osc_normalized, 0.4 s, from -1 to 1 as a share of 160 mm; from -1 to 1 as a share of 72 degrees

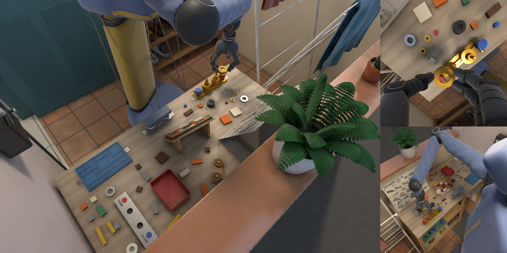R 549 -168 139, -2 -1 -100, -96 -28 2, 41, tips 0 -33 176, 15 31 178, -15 31 178. Base. Camera 721 -1112 1009, -19 51 -84, 93 36 1

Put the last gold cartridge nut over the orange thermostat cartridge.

[-0.133, -0.019, -0.211, 0.000, 0.002, 0.016, 0.65, 0.000, 0.000, 0.000, 0.000, 0.000, 0.000, 0.000, 0.000, 0.000, 0.000, 0.000, 0.000]
